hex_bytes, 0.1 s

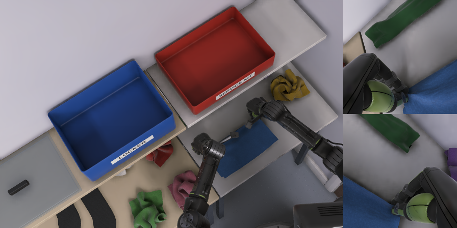R 165 1909 735, 8 99 -12, -54 14 83, 0, tips 15 43 125, 20 54 127, 2 49 126, -13 47 122, -28 49 109. L -34 1909 601, 8 99 -12, 55 -15 -83, 0, tips 13 -40 125, 19 -51 126, 4 -50 126, -13 -47 122, -28 -49 109. Base. Camera 1932, -9 92 37, 100 10 0

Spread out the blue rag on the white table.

7FC7F47FB800800800FFF8008008008008008008008008008008008008008008007FC811807800800800FFF800800800800800800800800800800800800800800800800800800
